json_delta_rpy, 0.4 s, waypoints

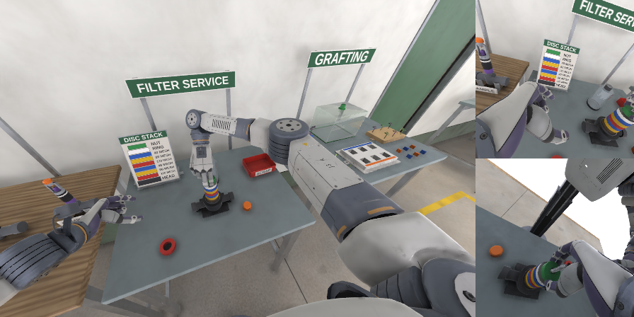R 559 -63 184, 0 1 -100, -98 22 0, 34, tips 14 21 124, 23 71 126, 6 71 125, -10 43 56, -22 42 51. L 509 189 190, 25 -72 -64, -94 -33 0, 50, tips 15 -2 124, 15 -92 125, 6 -43 74, -10 -40 66, -22 -39 59. Base. Camera 130 -27 646, 71 -26 -65, -34 -94 0

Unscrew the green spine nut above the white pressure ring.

{"right": {"position": {"x": 0.0, "y": -1.3, "z": 2.2}, "rotation": {"roll": -0.5, "pitch": 0.2, "yaw": 46.8}, "grip": 0.20, "thumb": {"thumb_x": 4.0, "thumb_y": 20.7, "thumb_z": -5.1}, "index": {"index_x": -0.9, "index_y": -11.4, "index_z": -3.0}, "middle": {"middle_x": 0.0, "middle_y": -11.2, "middle_z": -4.0}, "ring": {"ring_x": -0.1, "ring_y": -0.4, "ring_z": 0.1}, "little": {"little_x": 0.5, "little_y": -0.2, "little_z": 0.1}}, "left": {"position": {"x": -0.5, "y": -0.9, "z": 0.6}, "thumb": {"thumb_x": 0.0, "thumb_y": 0.1, "thumb_z": 0.0}, "index": {"index_x": 0.4, "index_y": 0.0, "index_z": 0.2}, "middle": {"middle_x": 0.0, "middle_y": 0.0, "middle_z": 0.7}, "ring": {"ring_x": 0.0, "ring_y": -0.1, "ring_z": 0.3}, "little": {"little_x": 0.3, "little_y": 0.0, "little_z": 0.0}}, "base": {"forward": 0.0, "left": -0.1, "turn_left": 0.0}}
